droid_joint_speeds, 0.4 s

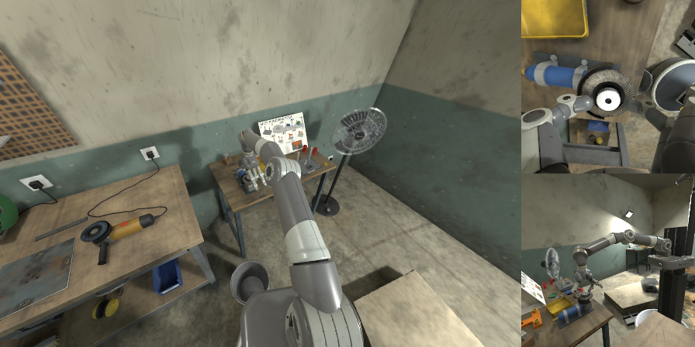R joints 1 71 25 40 -50 87 144, 814 95 124, 0 0 -100, -90 -44 0, 47, tips 0 -37 158, 30 125 157, 0 34 160, -30 125 157. Torso joints 820. Base. Head -8 43. Camera 22 144 876, 73 -11 -68, -15 -99 0

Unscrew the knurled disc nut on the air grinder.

[0.00, 0.03, 0.00, 0.00, 0.01, -0.03, 0.02, 0.68, 0.000, 0.000, 0.000, 0.000, 0.000, 0.000, 0.000, 0.000, 0.000, 0.000, 0.000, 0.000, 0.000, 0.000, 0.000, 0.000, 0.00, 0.00]
